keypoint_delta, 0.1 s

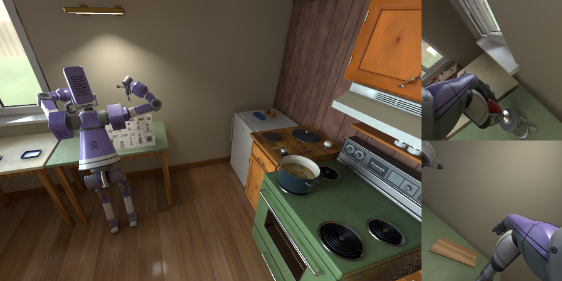R -746 656 1779, -7 98 16, -40 -17 90, 96, tips 15 -12 123, 21 106 124, 4 106 125, -13 107 122. L -1302 822 1771, 0 100 0, 97 0 22, 22, tips 15 -27 124, 24 -64 125, 6 -65 125, -10 -40 63. Base. Camera 1039, 1 53 85, 100 -2 0

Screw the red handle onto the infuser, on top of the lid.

R500500500 L500502500486500491514500509t502481494i499509497m500510496r500500497
